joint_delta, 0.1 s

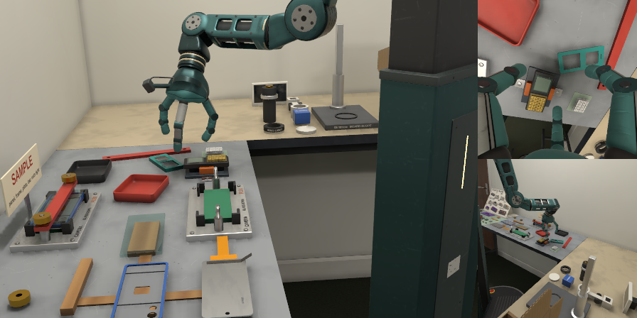R joints -23 9 82 38 -94 70, 393 206 86, 16 7 -98, 65 -75 5, 96, tips 0 -60 153, 48 28 153, -45 26 153. Torso joints 826. Base. Camera -597 905 441, 71 -62 -33, -67 -74 -4

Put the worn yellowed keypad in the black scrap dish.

R507477526505502540481t500508500i490494499m510494495 B500500500
